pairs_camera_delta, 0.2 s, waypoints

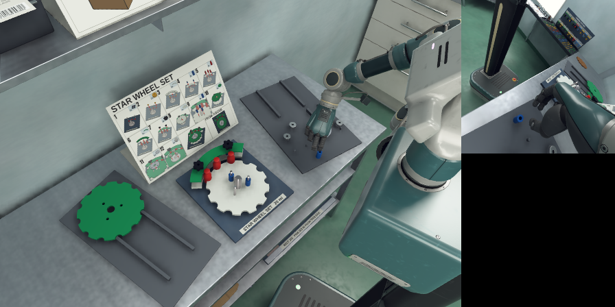R 304 -36 1207, -1 60 80, -44 72 -54, 24, tips 15 27 124, 24 66 126, 7 66 125, -10 40 66, -21 39 59. Base. Camera 1812, 1 -59 -80

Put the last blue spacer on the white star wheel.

position x=+14 y=+11 z=+24 rotation rx=+0.5 ry=-2.2 rz=-2.9 grip=+1 thumb thumb_x=+0 thumb_y=+1 thumb_z=+0 index index_x=+0 index_y=+0 index_z=+0 middle middle_x=+0 middle_y=+0 middle_z=+0 ring ring_x=+0 ring_y=-1 ring_z=-1 little little_x=+0 little_y=+0 little_z=-1 | base forward=+0 left=+0 turn_left=+0.0
